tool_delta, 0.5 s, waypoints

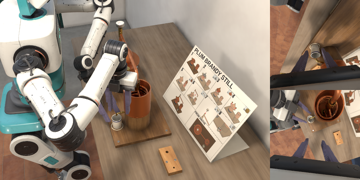R -65 814 791, 0 100 0, 97 0 -25, 54. L -108 978 914, 41 87 -28, 57 0 83, 55. Base. Camera 1053, -1 67 74, 100 1 0

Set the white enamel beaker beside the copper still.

R500500500 L552570341500538500500 B500500500
